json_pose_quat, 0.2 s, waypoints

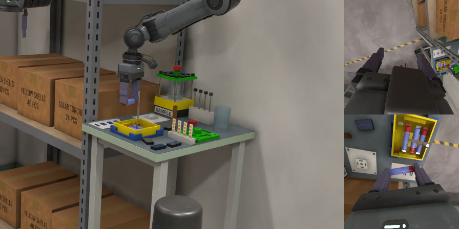R 268 -124 884, -3 2 -100, -77 63 4, 64. L 392 279 1072, 0 0 -100, 0 -100 0, 94. Base. Camera -1610 219 1339, 94 -25 -25, -24 -97 8
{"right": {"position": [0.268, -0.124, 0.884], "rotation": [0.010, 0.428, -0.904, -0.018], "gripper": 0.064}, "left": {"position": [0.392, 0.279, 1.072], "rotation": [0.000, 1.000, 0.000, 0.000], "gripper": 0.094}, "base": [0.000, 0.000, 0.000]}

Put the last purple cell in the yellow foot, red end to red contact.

{"right": {"position": [0.258, -0.132, 0.878], "rotation": [0.004, 0.243, -0.970, -0.026], "gripper": 0.055}, "left": {"position": [0.393, 0.279, 1.072]}}
